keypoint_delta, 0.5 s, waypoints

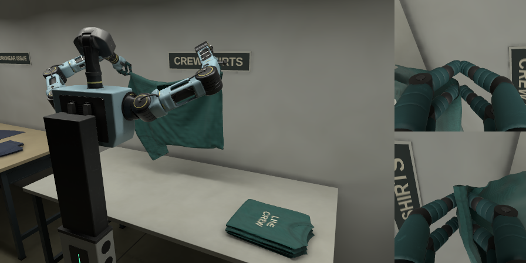R 103 161 1582, 33 57 75, -22 82 -53, 0, tips 18 -4 132, 19 9 132, -19 8 132, -19 -6 131. L -441 166 1825, 33 57 75, 46 -79 41, 0, tips 19 4 131, 19 -4 133, -19 -7 133, -19 4 132. Base. Camera 865, 0 30 95, 100 2 0

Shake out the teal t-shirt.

R501500500501501499501501499t500529481i500459468m500460469r500538470 L501500500t500474482i500541466m500542465r500460467 B500500500
